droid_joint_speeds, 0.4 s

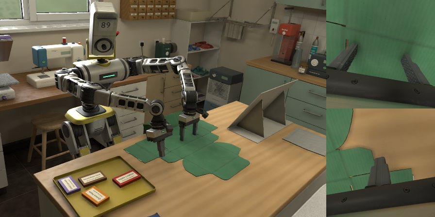R joints 96 11 -101 50 -89 74 40, 633 -92 42, 26 0 -97, 2 -100 0, 0. L joints 106 24 -122 70 -69 69 40, 563 171 15, 8 0 -100, 2 -100 0, 90. Torso joints 380. Base. Camera 1402 -932 756, -63 67 -40, 70 71 8

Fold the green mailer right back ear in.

[-0.11, -0.03, -0.03, -0.03, -0.05, -0.11, 0.02, 1.00, 0.00, 0.00, 0.00, 0.00, 0.00, 0.00, 0.00, 0.18, 0.000, 0.000, 0.000, 0.000]
